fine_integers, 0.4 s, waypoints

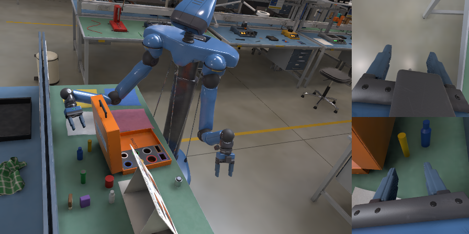R 615 -377 897, 43 73 -52, 87 -50 2, 51. L 489 503 888, 38 26 -89, 57 -82 0, 71. Base. Camera 1694 487 1978, -80 -22 -56, -38 91 18
61516,-37657,89740,-20663,-12044,-11676,5129,48862,50341,88763,-27856,-8771,-6876,7100,0,0,0

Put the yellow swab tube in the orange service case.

66031,-29067,89836,-19427,-16085,-8069,4329,48886,50359,88722,-27860,-8772,-6873,7100,13,-4,-1
